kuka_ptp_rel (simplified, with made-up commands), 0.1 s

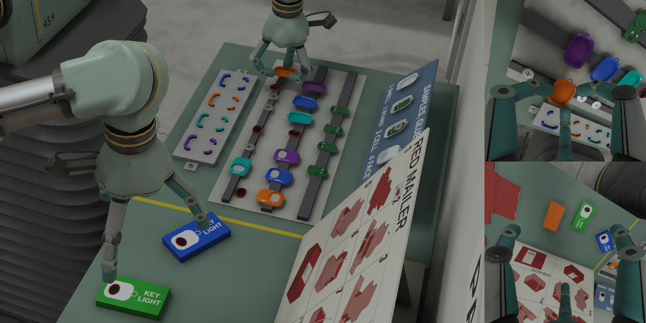R joints 114 64 -99 96 -123 126 78, 464 -410 221, 0 0 -100, 0 100 0, 142, tips 0 -82 147, 71 41 147, -71 41 147. L joints 80 51 -87 114 -132 107 2, 449 246 31, 1 0 -100, 89 -45 0, 38, tips 0 27 133, 25 -14 133, -22 -13 132. Torso joints 293. Camera 821 -1009 946, -26 70 -66, 93 36 2

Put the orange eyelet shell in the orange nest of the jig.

L: PTP_REL {A1 -0.63, A2 -2.16, A3 -0.16, A4 3.62, A5 -1.64, A6 1.24, A7 4.64}
L: GRIP(23.2)
